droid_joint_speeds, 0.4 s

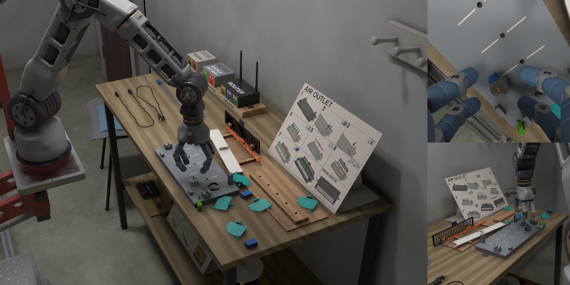R joints 41 27 110 0 44 -4, 696 -338 79, -1 0 -100, 80 -60 -1, 41, tips 18 -28 147, 18 29 147, -18 29 147, -18 -29 147. Torso joints 323. Base. Camera 175 -1574 980, 37 77 -52, 90 -44 -1

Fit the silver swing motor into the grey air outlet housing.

[0.00, 0.08, 0.03, 0.00, -0.11, 0.00, 0.67, 0.000, 0.000, 0.000, 0.000, 0.000, 0.000, 0.000, 0.000, 0.000, 0.000, 0.000, 0.000, 0.000, 0.000, 0.000, 0.000]
